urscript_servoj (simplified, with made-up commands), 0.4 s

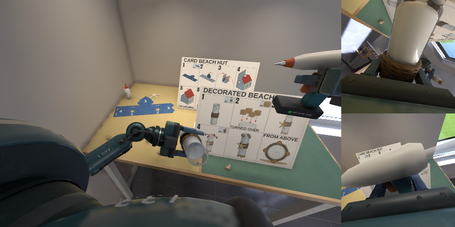R joints 62 43 -40 125 38 -81 -136, 539 -154 392, 87 24 -43, 26 -96 0, 55. L joints -3 35 -16 122 -89 46 71, 386 72 168, 35 -91 -21, 62 6 78, 71. Torso joints 474. Base. Camera 104 36 567, 65 32 -69, 44 -90 0
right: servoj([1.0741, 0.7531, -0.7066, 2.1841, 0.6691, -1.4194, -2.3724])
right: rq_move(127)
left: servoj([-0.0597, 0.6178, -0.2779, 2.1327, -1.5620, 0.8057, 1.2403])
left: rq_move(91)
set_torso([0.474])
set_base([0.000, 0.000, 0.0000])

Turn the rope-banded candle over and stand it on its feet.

right: servoj([1.0749, 0.7534, -0.7055, 2.1864, 0.6701, -1.4216, -2.3709])
right: rq_move(133)
left: servoj([-0.0402, 0.6113, -0.2254, 1.9145, -1.1933, 0.9603, 1.3869])
left: rq_move(109)
